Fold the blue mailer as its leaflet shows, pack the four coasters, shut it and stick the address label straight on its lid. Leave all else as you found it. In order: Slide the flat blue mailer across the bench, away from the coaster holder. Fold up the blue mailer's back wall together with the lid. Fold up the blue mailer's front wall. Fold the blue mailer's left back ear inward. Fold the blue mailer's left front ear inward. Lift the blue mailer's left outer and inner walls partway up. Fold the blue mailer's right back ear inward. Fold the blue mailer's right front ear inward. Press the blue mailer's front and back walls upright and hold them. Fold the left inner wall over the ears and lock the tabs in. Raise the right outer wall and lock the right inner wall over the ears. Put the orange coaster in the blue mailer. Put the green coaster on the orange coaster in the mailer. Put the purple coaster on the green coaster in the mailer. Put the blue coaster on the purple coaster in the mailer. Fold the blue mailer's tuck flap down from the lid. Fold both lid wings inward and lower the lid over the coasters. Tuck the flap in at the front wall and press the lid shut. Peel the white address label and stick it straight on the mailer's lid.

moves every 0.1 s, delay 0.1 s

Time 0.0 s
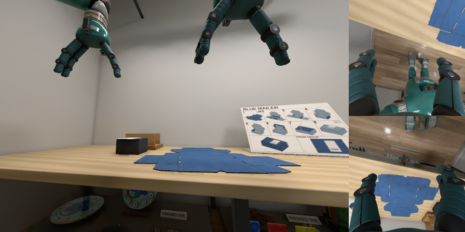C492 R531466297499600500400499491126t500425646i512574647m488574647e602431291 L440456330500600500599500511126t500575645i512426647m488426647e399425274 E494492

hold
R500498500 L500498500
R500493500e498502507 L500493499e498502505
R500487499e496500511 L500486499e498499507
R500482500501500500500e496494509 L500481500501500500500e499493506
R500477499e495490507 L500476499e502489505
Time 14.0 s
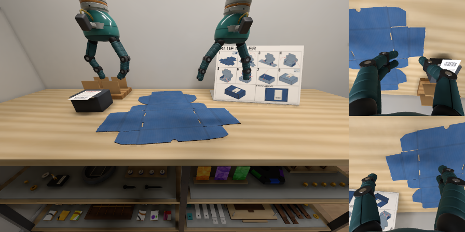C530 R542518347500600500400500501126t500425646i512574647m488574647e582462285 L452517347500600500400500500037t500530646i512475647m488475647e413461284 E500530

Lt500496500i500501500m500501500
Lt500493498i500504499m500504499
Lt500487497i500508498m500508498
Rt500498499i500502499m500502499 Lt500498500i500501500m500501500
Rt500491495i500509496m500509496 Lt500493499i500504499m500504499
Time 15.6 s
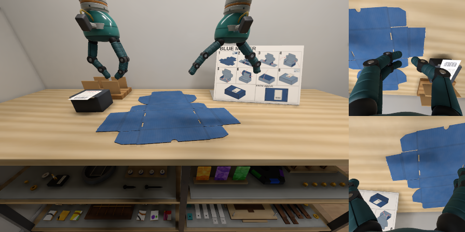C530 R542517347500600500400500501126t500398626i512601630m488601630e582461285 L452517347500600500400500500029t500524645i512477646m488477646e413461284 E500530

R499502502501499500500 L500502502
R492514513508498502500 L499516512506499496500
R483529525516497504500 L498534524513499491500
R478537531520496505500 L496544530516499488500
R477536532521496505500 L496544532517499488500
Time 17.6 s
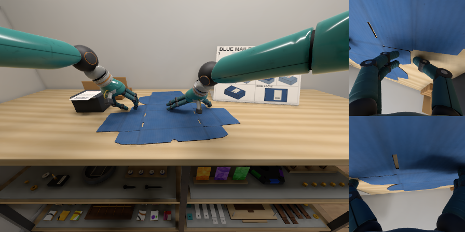C529 R521561379485576563402494483126t500398625i512601629m488601630e569492284 L450557371527586542404528504030t500523645i512476646m488476646e409490279 E500530

R494499483i500502499 L509504483t500508502e487496495
R498499480500502503500 L505505480499501499500
R501500476t500501501 L502505477498502499500t500506502
R502500473499503503500 L501505474498502500500
R502500471i500499500e524498494 L501505472498502500500
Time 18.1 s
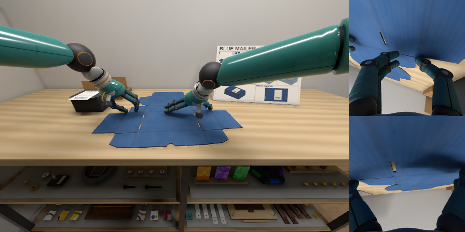C530 R520560367485576563401492485126t500398625i512603628m488601630e579492282 L453556361528586542404528507033t500526646i512476646m488476646e400488275 E500530

R502501470499503502500e521499494 L501505471498502499500
R503501469 L500506471498502499500t500504501
R503501469499503501500 L500506471
R502501470500503501500 L501506471498502500500t500503500
R502501470500503501500 L501506472
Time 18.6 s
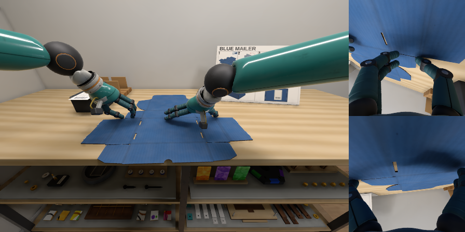C530 R520560351487576564401492488126t500398626i512600630m488601630e589493279 L454556347530586541405528510033t500527646i512476646m488476646e391487269 E500530

R503501470499503501500 L501506472498502500500t500502500
R503501470 L500505472
R502501470499503501500 L500505471498502500500
R502501471 L501505472t500502501
R502501476500502501500 L501505476498501500500
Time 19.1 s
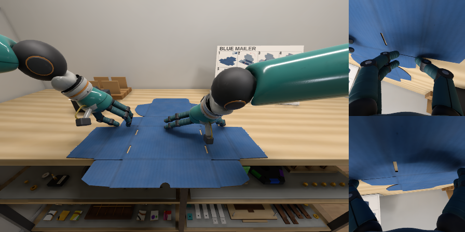C530 R521560335489576564401492492126t500398626i512600630m488601630e595495275 L455557334531586540405528513033t500526646i512476646m488476646e384486263 E500530

R502501482500502501500e506501497 L500505482498501500500
R501501490 L500505489
Lt500502501
R501501499t500501500
hold
R501500499 L499503498
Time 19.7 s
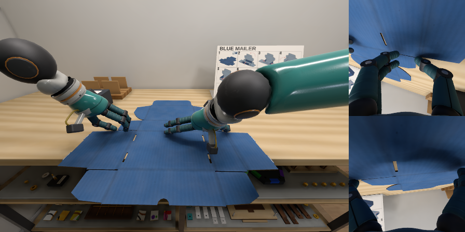C530 R522560332489576564401492493126t500399626i512600630m488601630e597495274 L455556331531587539405528514032t500525646i512476646m488476646e382485261 E500530

R503487495497501500500 L495491503497498497500
R506473489494501499500 L489476509495495494500
R508476477489501498500t500499500 L487472515492491489500t500500499
R510493463484501497500 L487482515488488485500t500499499e498492499
R511503456482502497500 L487490516486487482500t500498499
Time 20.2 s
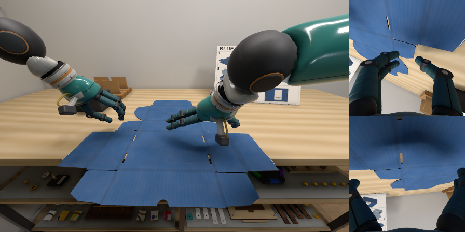C530 R525552321492585552400494496126t500398626i512600630m488601630e601487275 L450547335540586533410543498033t500526646i512476646m488476646e380481260 E500530

R511503457481502496500 L487492516487486482500
R511503456481502496500 L488494516487486482500
R511503456481502496500 L489494516488487481500
R511505456481502496500e504495498 L492497519495489480500
R511505457481501496500 L496499522503491481500
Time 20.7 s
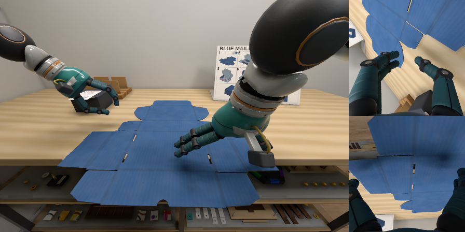C530 R531554296499598520400499501126t500398626i512600630m488601630e604485273 L444543345561574529434568468032t500525645i512476646m488476646e381487260 E500530

R510511461483501496500 L500503522512495485500
R508519467486501497500 L506508519520500490500
R505521479497501498500 L509509516525502494500
R502518493508501499500 L510508515526503496500
R500516499514500500500 L510509514526503497500e517538492
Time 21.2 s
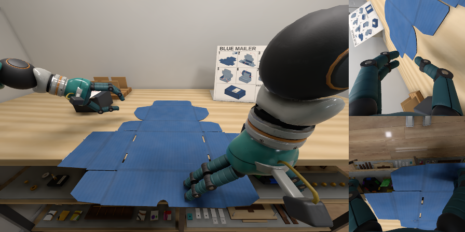C530 R534563282504599511400504503126t500398626i512601630m488601629e605489271 L448546356574544551449586500032t500525645i512476646m488476646e386505256 E500530

R500516500516500500500 L511510514525503497500e523538495
R499510500511500500500i500503498m500502499 L516507513517502499500
R499504500 L523503511
Ri500501499m500501499 L526499512502500500500
L527502511
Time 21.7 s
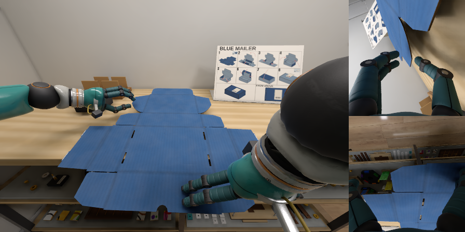C530 R534566283504597523400503503126t500398626i512603628m488604628e605493270 L458548362576532557451585518032t500525645i512476646m488476646e397516258 E500530

L527503511
R501499500499500499500 L526501510
R501489500491500499500 L517501506
R501477502483500500500i500501499 L506501502
R499470511490500500500
